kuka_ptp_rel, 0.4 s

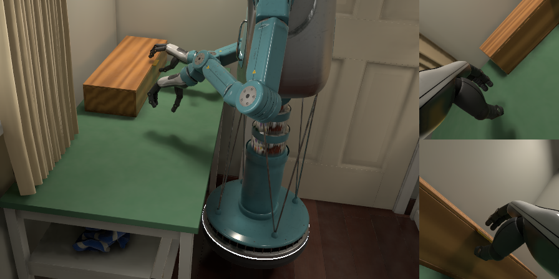R joints 10 20 -54 102 -77 -64 93, 480 -121 829, 78 -13 -62, 61 -11 79, 51, tips 15 13 124, 21 80 125, 4 79 125. L joints 3 50 -39 135 -6 -66 57, 374 208 813, 17 -1 -99, -98 9 -17, 49, tips 15 -15 124, 21 -79 126, 4 -79 126. Torso joints 301. Base. Camera 94 1512 1493, 8 -85 -52, -99 -13 7

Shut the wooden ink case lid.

R: PTP_REL {A1 -2.48, A2 1.23, A3 -1.65, A4 3.08, A5 -1.41, A6 -2.23, A7 -0.45}
R: GRIP(96.0)
R: SET_thumb({thumb_x 0.0, thumb_y -16.1, thumb_z 0.1})
R: SET_index({index_x 0.0, index_y 18.6, index_z -0.7})
R: SET_middle({middle_x -0.1, middle_y 19.8, middle_z 0.2})
L: PTP_REL {A1 -0.97, A2 0.79, A3 0.34, A4 0.53, A5 -0.35, A6 0.40, A7 0.53}
L: GRIP(96.0)
L: SET_thumb({thumb_x 0.4, thumb_y 17.2, thumb_z -1.2})
L: SET_index({index_x 0.1, index_y -16.8, index_z -0.7})
L: SET_middle({middle_x -0.3, middle_y -20.7, middle_z -0.8})
